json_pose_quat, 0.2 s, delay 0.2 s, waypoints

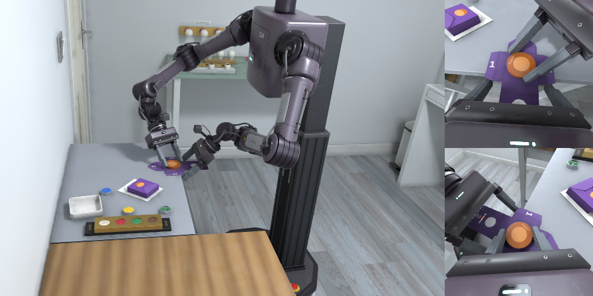R 429 44 17, -31 64 -71, 90 44 0, 56. L 389 50 -11, 71 -5 -71, -7 -100 0, 110. Base. Camera 707 1441 778, -28 -85 -44, -96 27 8
{"right": {"position": [0.429, 0.044, 0.017], "rotation": [0.325, -0.490, -0.783, -0.203], "gripper": 0.056}, "left": {"position": [0.389, 0.050, -0.011], "rotation": [0.013, 0.923, -0.032, 0.383], "gripper": 0.110}, "base": [0.000, 0.000, 0.000]}

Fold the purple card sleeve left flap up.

{"right": {"position": [0.428, 0.044, 0.015], "rotation": [0.325, -0.492, -0.782, -0.202], "gripper": 0.053}, "left": {"position": [0.389, 0.050, 0.023], "rotation": [0.011, 0.923, -0.029, 0.382]}}
